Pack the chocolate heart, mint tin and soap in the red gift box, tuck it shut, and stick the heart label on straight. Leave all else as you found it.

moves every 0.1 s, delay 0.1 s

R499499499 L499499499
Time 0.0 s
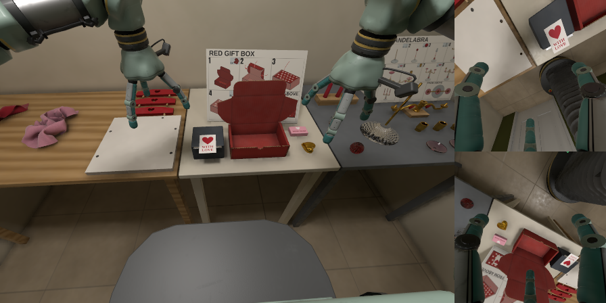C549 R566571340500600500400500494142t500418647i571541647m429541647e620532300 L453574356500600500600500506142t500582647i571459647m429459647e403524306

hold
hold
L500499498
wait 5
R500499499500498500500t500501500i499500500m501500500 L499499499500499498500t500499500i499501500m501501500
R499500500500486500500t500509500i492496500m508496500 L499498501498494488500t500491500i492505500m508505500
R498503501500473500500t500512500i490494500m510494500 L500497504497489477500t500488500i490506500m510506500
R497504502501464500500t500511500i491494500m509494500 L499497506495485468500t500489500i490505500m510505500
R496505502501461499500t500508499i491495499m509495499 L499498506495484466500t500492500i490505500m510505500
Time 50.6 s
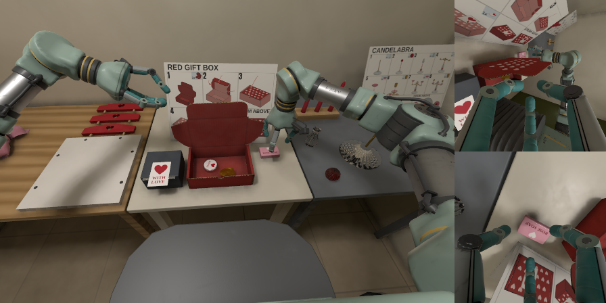C549 R546623369500600500400500490073t500455647i539522646m461522647e596564319 L457571361586550510538424552027t500522647i518489646m482489646e381564293

R499527499
R500524499
R500519499
R501513499
R500507499e496510499
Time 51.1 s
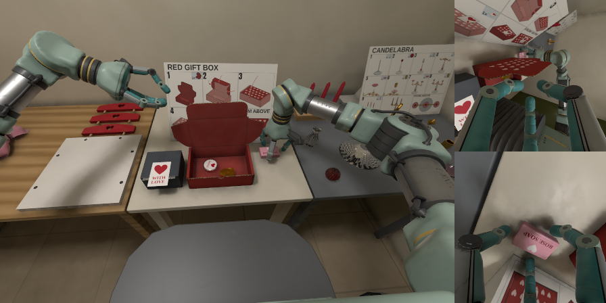C549 R545635369500600500401500488073t500455647i539522646m461522647e594571318 L457571361586550510538424552027t500522647i518489646m482489646e381564293

hold
hold
Rt500504500i496498500m504498500
Rt500505500
Rt500505500i496498500m504498500
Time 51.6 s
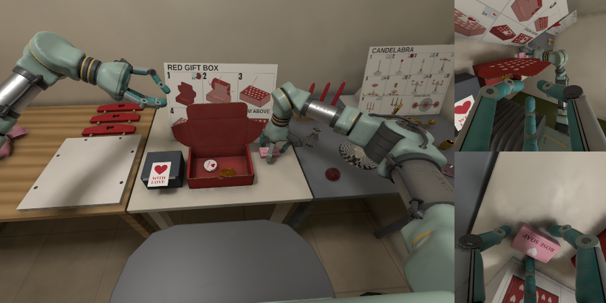C549 R545637369500600500401500488070t500457647i537522646m463522647e594573318 L457572361586550510538424552027t500522647i518489646m482489646e381564293

Rt500505500i496498500m504497500
Rt500505500i496498500m504497500
Rt500505500i496497500m504497500
Rt500505500i496497500m505498500
Rt500505500i496497500m505498500
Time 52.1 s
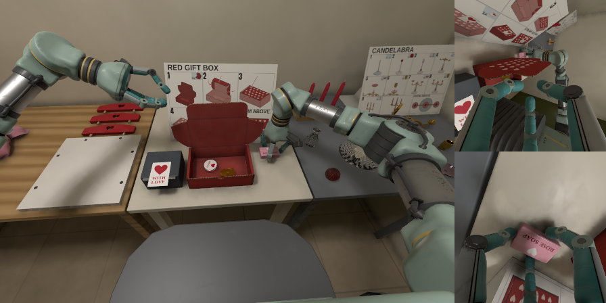C549 R545637369500600500401500488056t500465647i532518647m468518647e594573318 L457572361586550510538424552027t500522647i518489646m482489646e381564293

Rt500505500i496498500m505498500
Rt500501500i499500500m504497500
Rt500505498i493497498m506496498
Rt500511496i486492495m513493495
Rt500515494i481489492m518490492
hold
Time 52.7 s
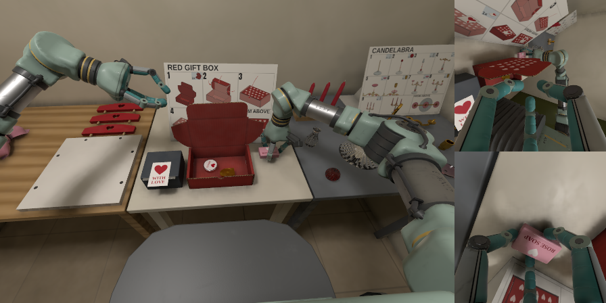C549 R545637369500600500401500488048t500469646i529517646m472515646e594573318 L457572361586550510538424552027t500522647i518489646m482489646e381564293

Rt500513496
Rt500508498i481492494m518494494
Ri481493493m519496493
Rm519496494
R501497499i480494493
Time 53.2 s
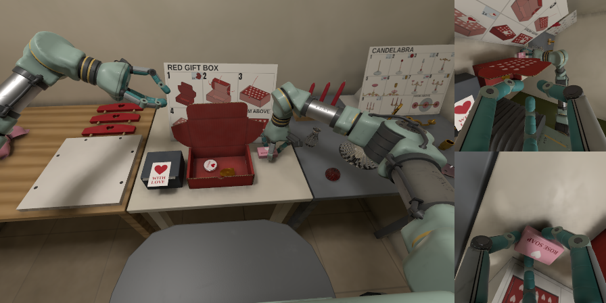C549 R545637369500600500401500488042t500474645i528513646m473513645e594573318 L457572361586550510538424552027t500522647i518489646m482489646e381564293

R501488499
R501476498i480495493m520496493
R501462495
R502455489t500506498i480495493m520497493
R506459474501496501500i481496494
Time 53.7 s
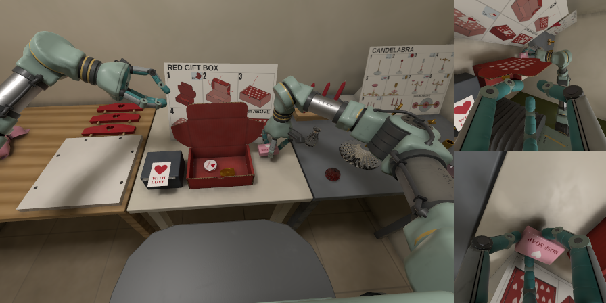C549 R545630369500600500401500488042t500475645i528514646m473513646e595569318 L457572361586550510538424552027t500522647i518489646m482489646e381564292

R508468460501492501500t500505498m521497493
R504478452500488501500i480496493
R494483455500488500500
R475489468500487500500
R458493482501488500500t500504499i479496493
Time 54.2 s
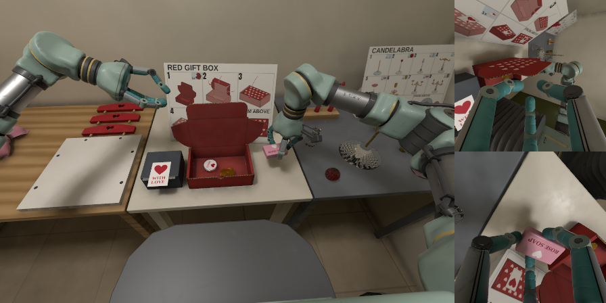C549 R546617354499600502403500477042t500476644i529515646m474515646e605563314 L456572361586550510538424552027t500522647i518489646m482489646e381564293

R443497494500488500500t500503499
R437498500500488500500m520497493
R434498502500488501500
R433497503501488501500
R433497502502488501500t500502499
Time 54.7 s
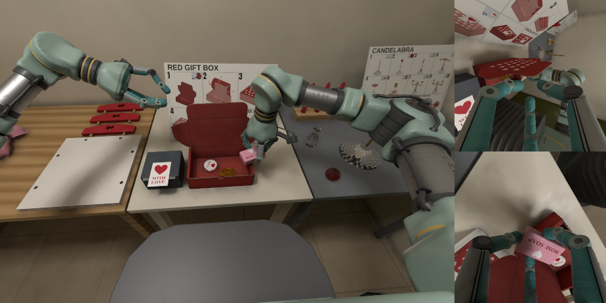C549 R524615350499600502409500459042t500475645i529515646m474515646e589562322 L457572361586550510538424552027t500522647i518489646m482489646e381564293

R433498503502488501500i478497492
R433498503502488501500
R438498503501489501500m521498493
R457498501501492500500t500502500
Rt500501500
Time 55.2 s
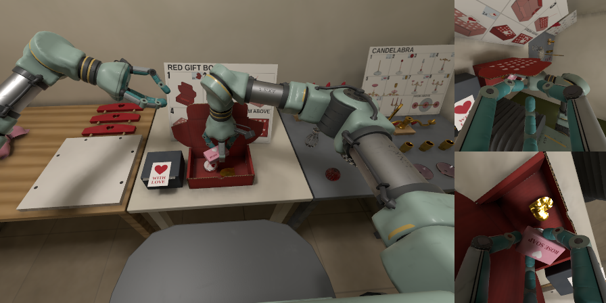C549 R494615351498600503418500443042t500475644i529515646m474515646e562561328 L457572361586550510538424552027t500522647i518489646m482489646e381564293

hold
Ri478497492
hold
R501501499500500501500
R503512500
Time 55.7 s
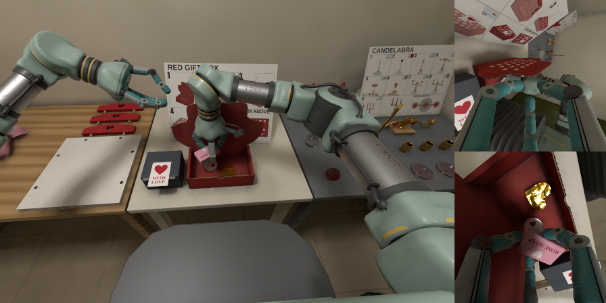C549 R489615352498600504420501440043t500475645i529516646m473515646e557560329 L457572361586550510538424552027t500522647i518489646m482489646e381564293

R507525500
R507534500
R505535500
R502528500
R501519499i483498495m516498495
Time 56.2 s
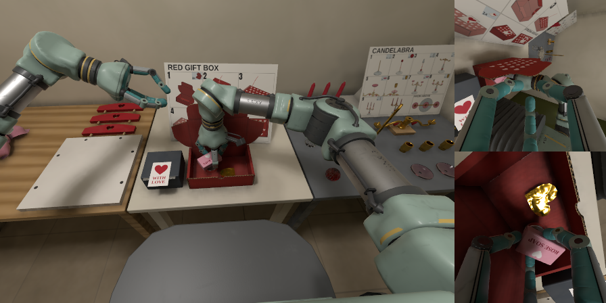C549 R490626352497600504420500440043t500475645i528516646m473515646e559567328 L457572361586550510538424552027t500522647i518489646m482489646e381564293

Rt500501500i494499499m506499499
R501502499t500499500i501500500m499500500
R501499499t500498500i502501500m498501500
Rt500496500i502502500m498502500
Rt500495500i503502500m497502500
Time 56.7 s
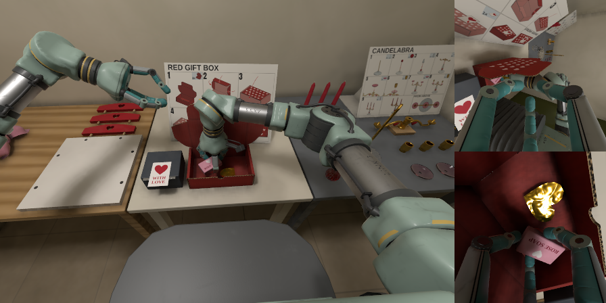C549 R490631352497600504420500440046t500474645i531516646m471515646e559571327 L457572361586550510538424552027t500522647i518489646m482489646e382564293

Rt500489501i506505500m494505500
Rt500490501i505503500m495503500
Rt500492501i502502500
Rt500496501m499501500
Rm499501500
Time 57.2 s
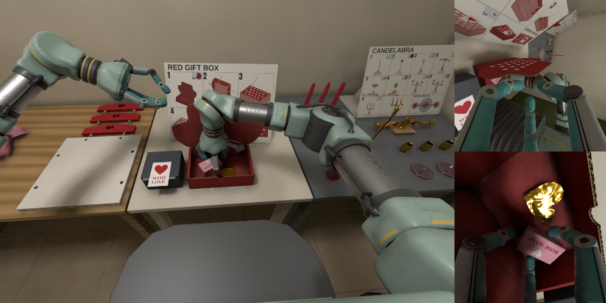C549 R490631352497600504420500440063t500462646i536520646m466519647e559571327 L457572361586550510538424552027t500522647i518489646m482489646e382564293

hold
Rt500499500
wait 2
R501483499
R503467499500500502500t500504500i496498500m503498500
R512451498500500507500t500512500i490494500m510494500
R524449497499500513500t500512500i490494500m510494500e542488498
